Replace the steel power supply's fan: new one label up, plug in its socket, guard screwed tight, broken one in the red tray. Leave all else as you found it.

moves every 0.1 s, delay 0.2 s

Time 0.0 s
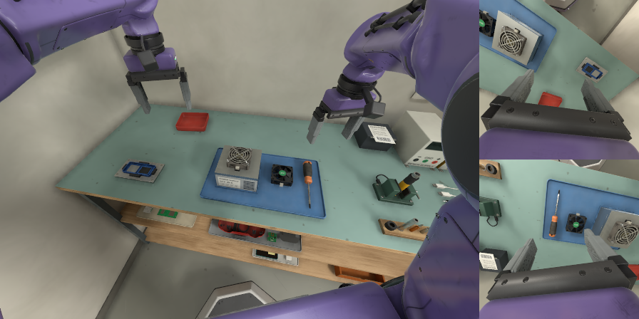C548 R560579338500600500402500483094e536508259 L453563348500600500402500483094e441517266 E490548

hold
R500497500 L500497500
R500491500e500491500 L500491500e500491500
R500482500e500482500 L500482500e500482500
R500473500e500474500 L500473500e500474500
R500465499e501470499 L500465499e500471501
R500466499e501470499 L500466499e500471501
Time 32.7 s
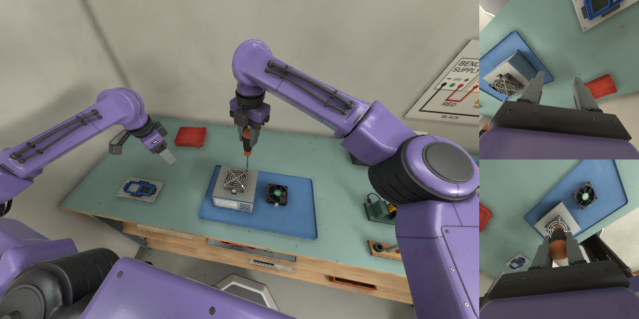C550 R506592343501600501591500458028e566555287 L438612346516598513437500577056e374573277 E516550

R500501500499418501500
R500498500499439502500
R500495500499468502500
R500494499500509502500
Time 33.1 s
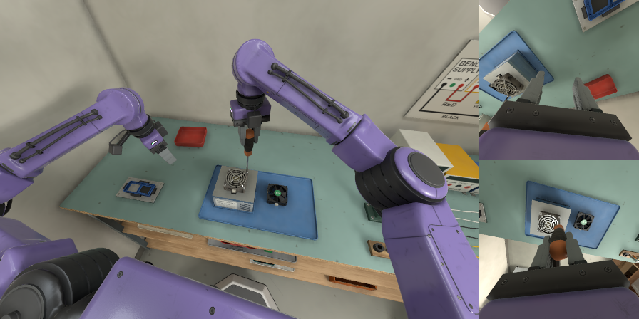C550 R506592343500600501592499540028e565563288 L438612346516598513437500577056e374573277 E516550

R499494499500544501500
R499497499500568500500e504474494
R500498500500579500500
R500499500500583500500e501474493
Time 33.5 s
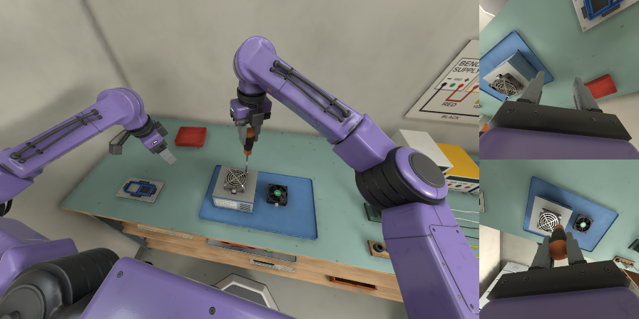C550 R506591343499600501599501517028e566559288 L438612346516598513437500577056e374573277 E516550

R500499501500584500500
R500499500499585500500
R500499501499585500500e494475491
R500499501500585500500
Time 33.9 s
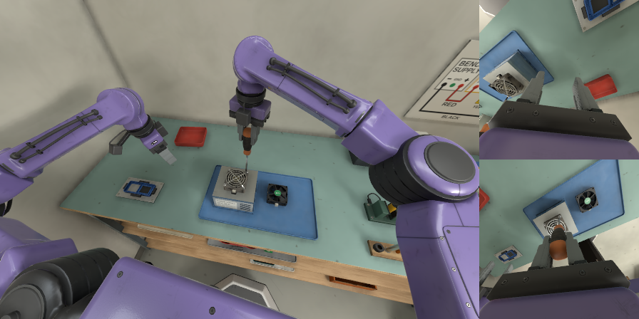C550 R506591343500600501576500435028e565551285 L438612346516598513437500577056e374573277 E516550

R500499501500585500500e492478491
R501499501500585500500
R501499501500585500500e489480490
R501499501499585500500
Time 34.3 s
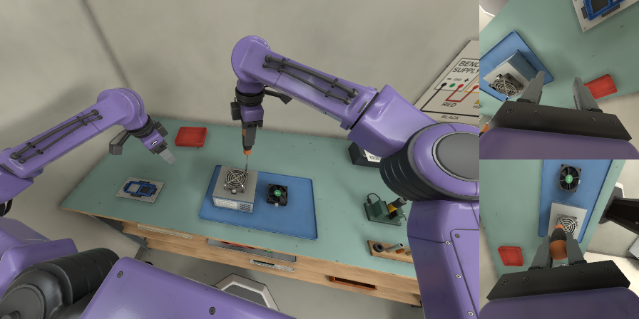C550 R506591343501600500497500400028e563544282 L438612346516598513437500577056e374573277 E516550

R501499500499585500500
R501499500500585500500e488481489
R501499500500584500500
R501499500500584500500
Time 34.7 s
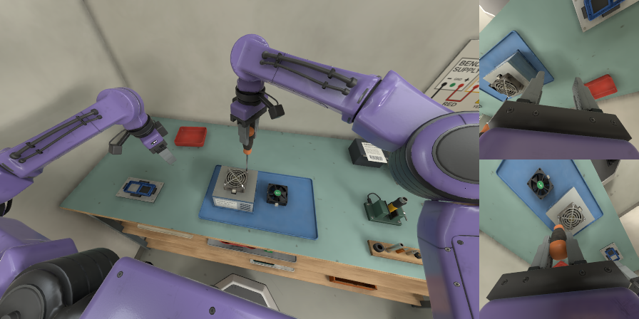C550 R506591344500600499420500440028e559537279 L438612346516598513437500577056e374573277 E516550

R501499500499584500500e485485489
R501499500499585500500
R501499500500585500500
R501499500500585500500e485487488
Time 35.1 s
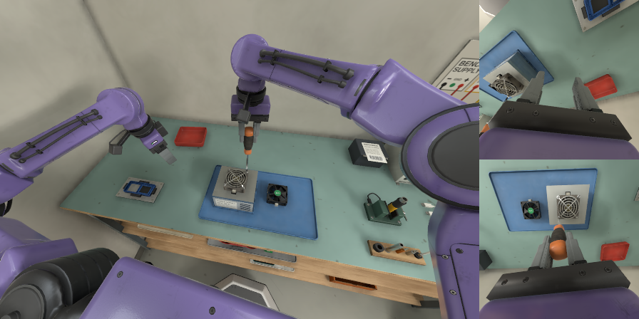C550 R506591344500600498403500524028e555533276 L438612346516598513437500577056e374573277 E516550

R502499499500581499500e491492492
R501499499500560500500
hold
R501500500500515500500
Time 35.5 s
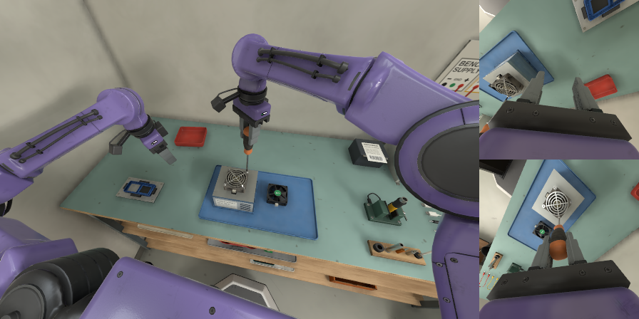C550 R506591344499600499454500589028e551529273 L438612346516598513437500577056e374573277 E516550

hold
hold
R500499500
hold
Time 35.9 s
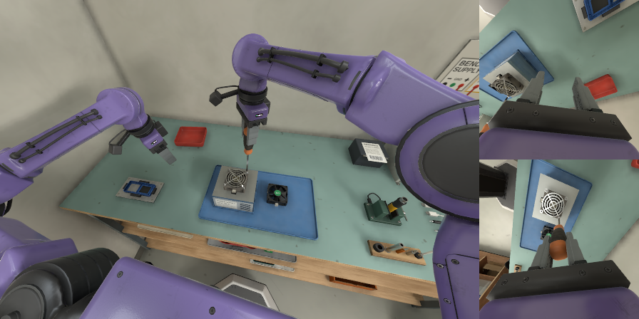C550 R507591343499600499466500594028e551529272 L438612346516598513437500577056e374573277 E516550

hold
R500503500
R500506500500496500500
R500507500500476500500
R500504500500451500500e512508509
R500502500500431500500e517512512
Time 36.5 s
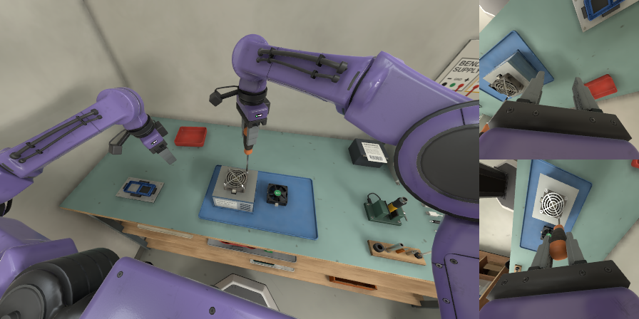C550 R506592344499600499465500594028e551529273 L438612346516598513437500577056e374573277 E516550

R500501500500421501500
R500501500499417501500
R500501500499416501500e516518513
R499501500500415500500
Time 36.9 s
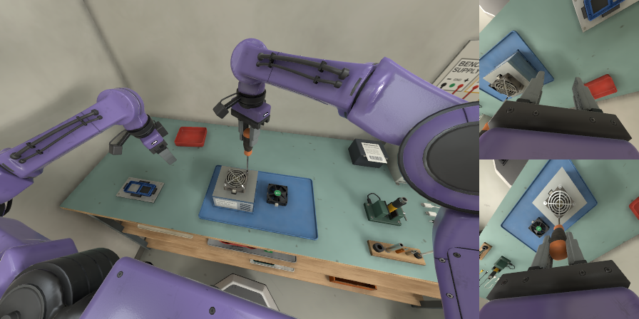C550 R506592344500600499414500551028e556533276 L438612346516598514437500577056e374574277 E516550

R499501500500415500500
R499501500500415501500e514521512
R500501500500415501500
R500501500500415501500e514524513
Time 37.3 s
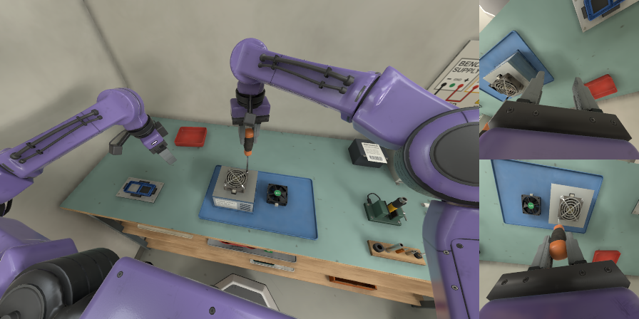C550 R506592344501600499407501464028e560538280 L438612346516598513437500577056e374574277 E516550

R500501500500415501500
R499501500500415501500
R499501500500415501500e510525510
R499501499500415501500
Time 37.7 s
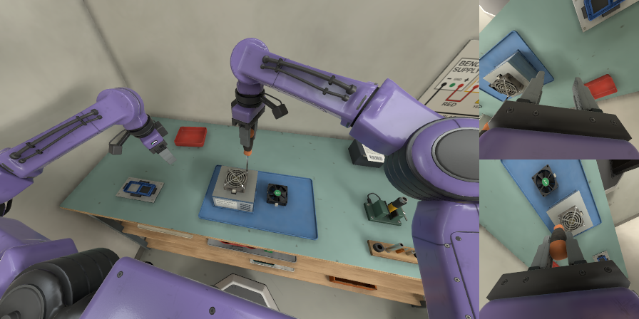C550 R506592343501600500469500405028e563545283 L438612346516598513437500577056e374573277 E516550

R500501499500416501500e509528510
R500501499500416501500
R500501499500415501500e505529509
R500501500500415501500
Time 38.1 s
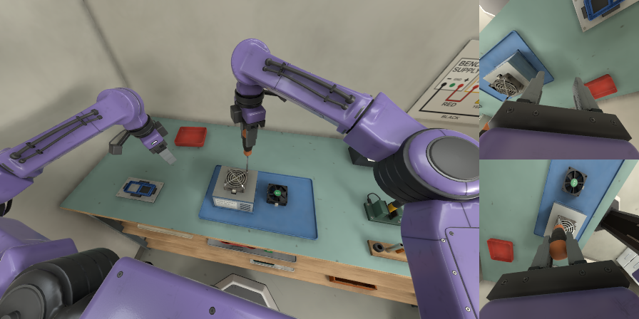C550 R506592343501600501555500416028e565552286 L438612346516598513437500577056e374573277 E516550

R500501500499415501500e501530506
R500501500499415501500
R500501500499419501500
R500498500499440502500
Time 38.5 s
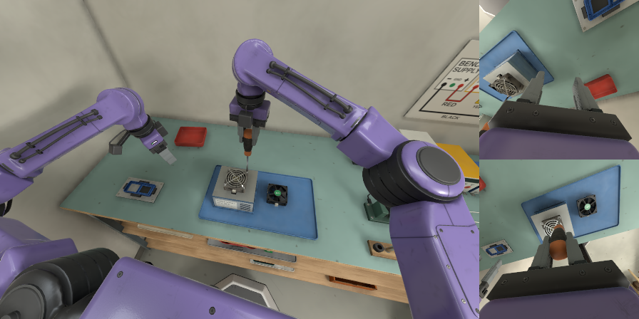C550 R506592343501600501600499490028e565560288 L438612346516598513437500577056e374574277 E516550

R500495499500468502500
R500494499500509502500
R499495499500544501500
R499497499499568500500
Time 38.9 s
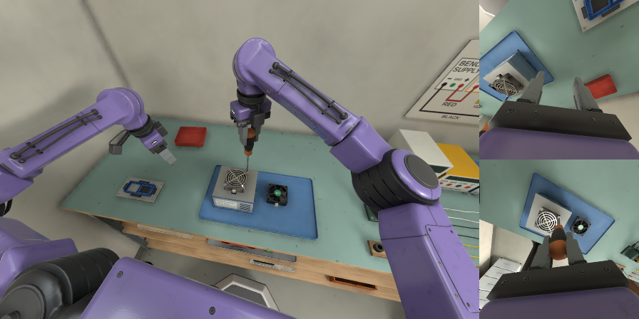C550 R506592343500600501587500549028e565563288 L438612346516598513437500577056e374573277 E516550

R499498500499579500500e501471493
R500499500500583500500
R500499501500584500500e498474492
R500499500500585500500
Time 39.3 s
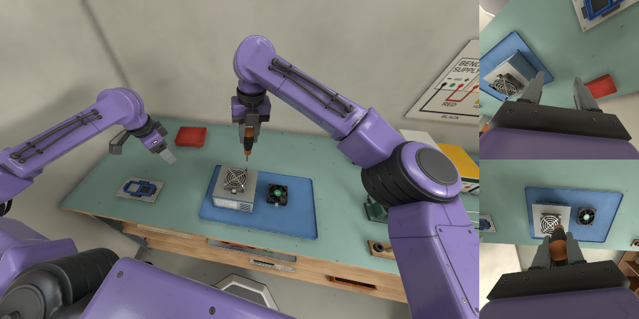C550 R506591343499600500599501485028e566555286 L438612346516598513437500577056e374573277 E516550

R500499500500585500500e494476492
R500499500499585500500
R500499501499585500500
R500499501499585500500e489478490
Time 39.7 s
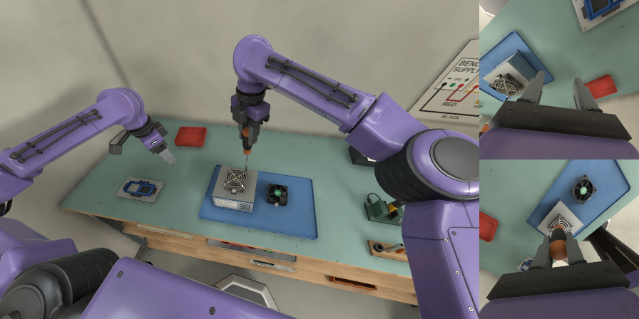C550 R506591343500600501550501414028e564547284 L438612346516598513437500577056e374573277 E516550

R501499501500585500500
R501499501500585500500e490483491
R501499500500585500500e490485492
R501499500499585500500
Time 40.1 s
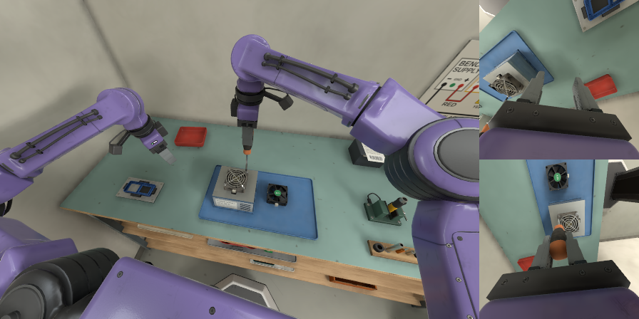C550 R506591343500600500464500407028e561540281 L438612346516598513437500577056e374573277 E516550

R501499500499585500500
R501499500499584500500e486484490
R501499500500584500500
R501499500500585500500
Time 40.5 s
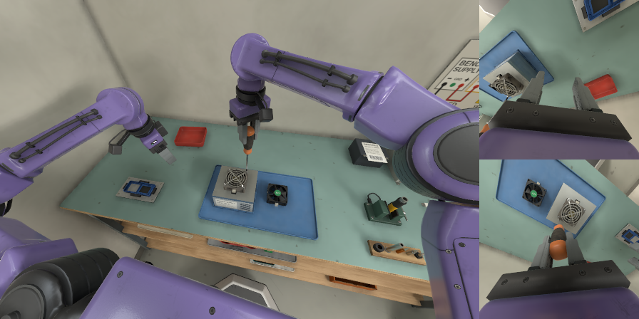C550 R506591344500600499405500470028e557535278 L438612346516598513437500577056e374573277 E516550

R501500500500585500500e485485488
R502499500500585500500
R501500499499580500500e488490491
R501502500500560500500
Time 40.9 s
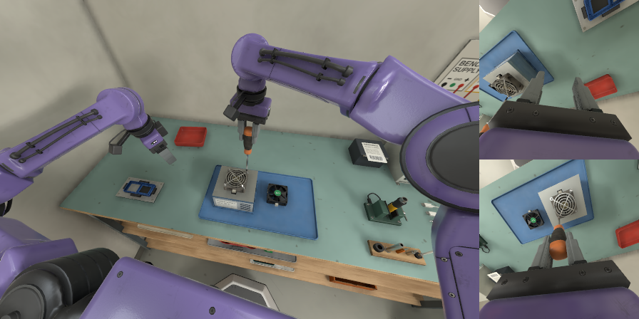C550 R506591344499600499417500555028e553531274 L438612346516598513437500577056e374573277 E516550

R500506500500531500500
R501506500500491500500
R500504500500456500500e511509509
R499502500500432500500e516513512
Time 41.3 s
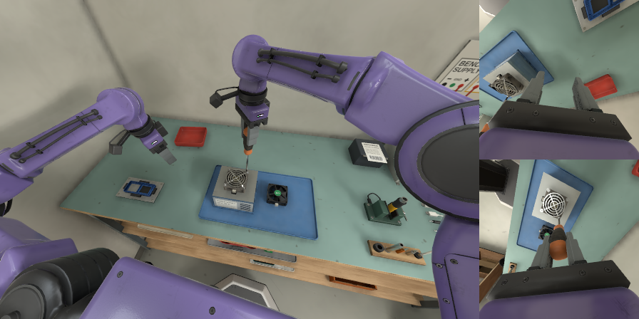C550 R507592344499600499463500593028e551529273 L438612346516598513437500577056e374573277 E516550

R499501500500421500500
R500501500499416501500
R500501501499415501500e517518514
R500501500499414501500
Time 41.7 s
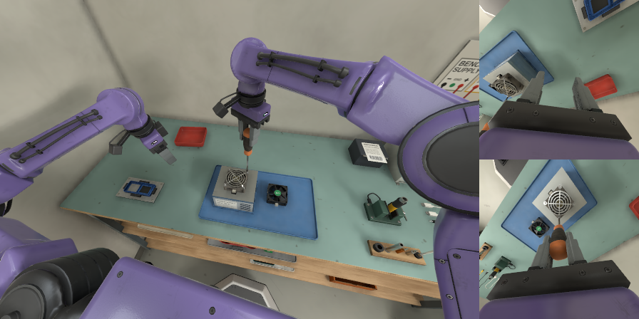C550 R506592344500600500414501551028e555533276 L438612346516598513437500577056e374573277 E516550

R500501500500414501500
R500501500500415501500e516520512
R499501500500415501500
R499501500500415501500e513524513
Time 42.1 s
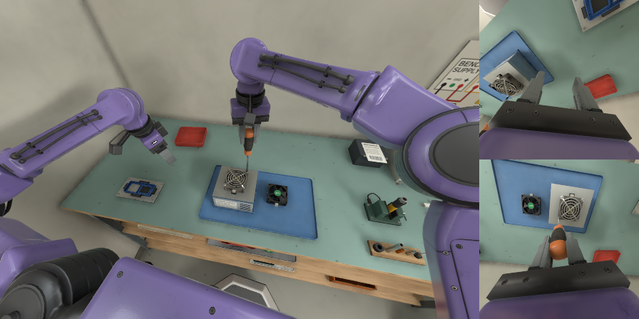C550 R506592344501600499407501465028e560538279 L438612346516598513437500577056e374574277 E516550

R499501500500414501500
R500501500500414501500e513525511
R500501500500414501500
R500501500500415501500e510527511
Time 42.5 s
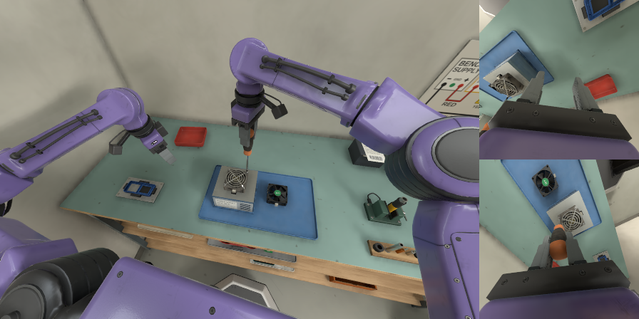C550 R506592343502600500469501405028e563544283 L438612346516598513437500577056e374574277 E516550

R500501500500415501500
R500501500500415501500e508529510
R500501500500414501500
R500501500500414501500e504530508
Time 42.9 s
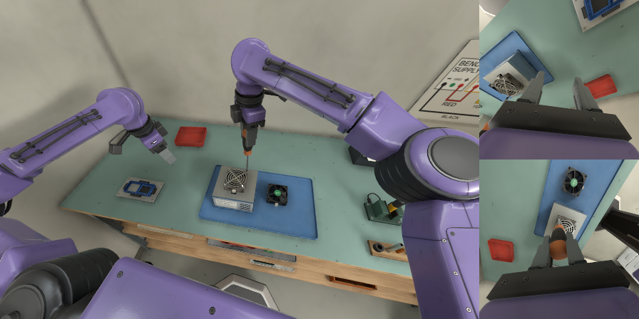C550 R506592343502600501545500411028e565550285 L438612346516598514437500577056e374573277 E516550

R501501500499414502500
R501502500499415501500e498531507
R501502500499419502500
R500502500500440501500
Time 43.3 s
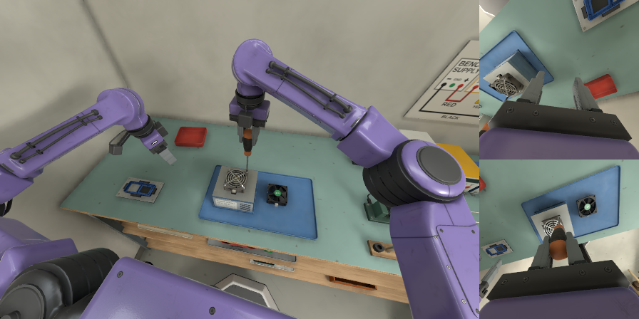C550 R506592343501600501600499491028e566560288 L438612346516598513437500577056e374574277 E516550

R500502500500464502500
hold
R500502500499494501500
R499502500499498501500
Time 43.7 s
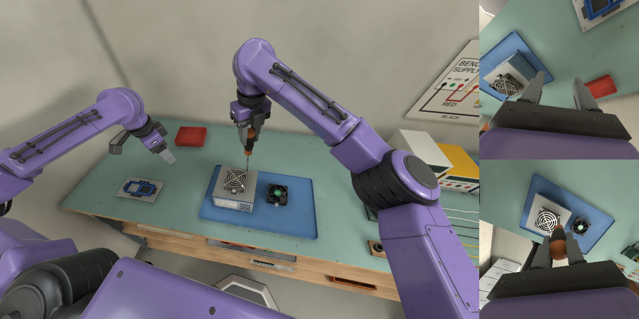C550 R506592343500600501587500550028e565564289 L438612346516598513437500577056e374573277 E516550

hold
R499501499
R499498499
R500495499499504501500
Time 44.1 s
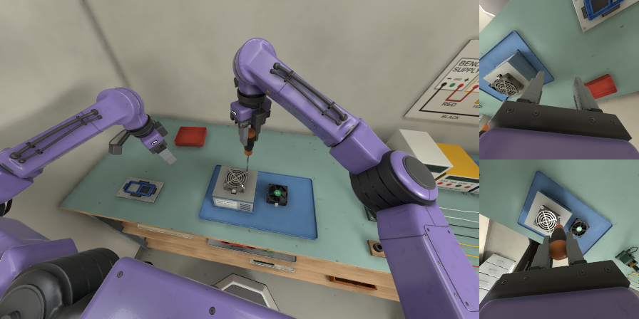C550 R507592343500600501585500553028e565564289 L438612346516598513437500577056e374573277 E516550

R499494499499525501500
R499494499500549501500
R499497499500570500500e504474494
R500498500500580500500
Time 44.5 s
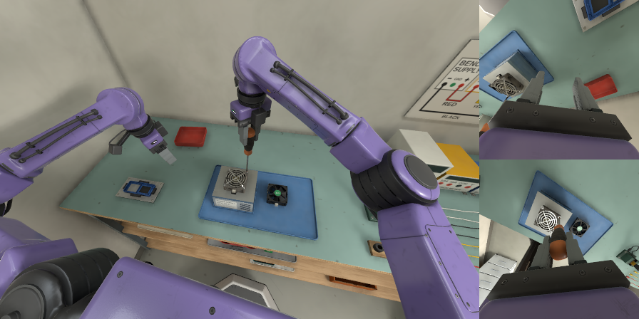C550 R506591343499600500590501543028e565561288 L438612346516598513437500577056e374573277 E516550

R500499501500583500500e500474493
R500499501500584500500
R500499501500585500500e496475492
R500499500500585500500
